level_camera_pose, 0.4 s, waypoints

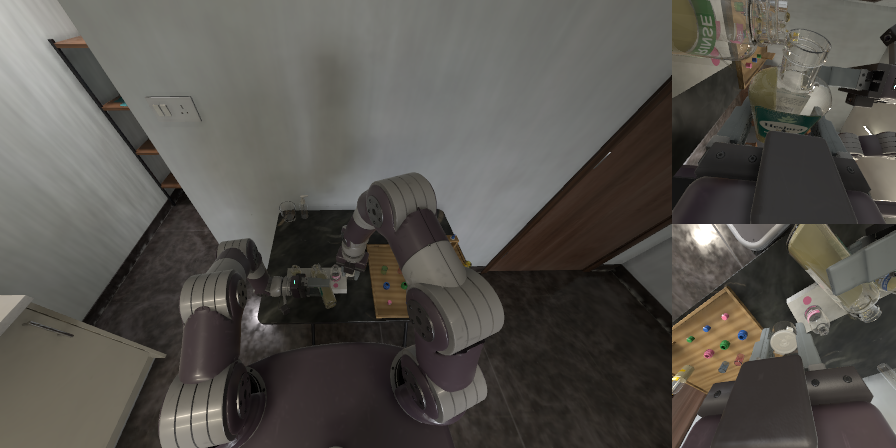R 52 709 389, 0 100 1, -95 -1 32, 34. L -35 758 358, 100 2 -2, 2 -100 -8, 79. Base. Head -6 49. Camera 892, 0 75 66, 100 0 0
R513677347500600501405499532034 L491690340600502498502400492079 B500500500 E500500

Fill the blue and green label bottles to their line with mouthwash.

R513662349499600501405499531000 L506689339600502497501400493069 E503499
